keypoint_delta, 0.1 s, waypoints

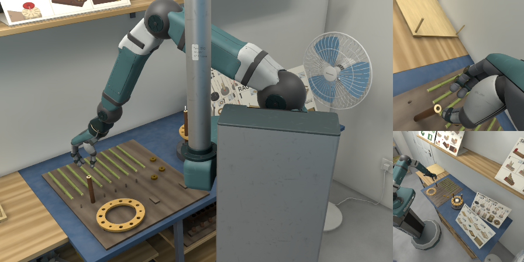R -379 739 1130, 0 100 0, -91 0 42, 28, tips 15 25 124, 24 68 126, 6 68 125. Base. Camera 1764, -1 48 88, 100 2 0

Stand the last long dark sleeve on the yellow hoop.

R500510500504500498495500502t500500500i500500500m500500500 B500500500
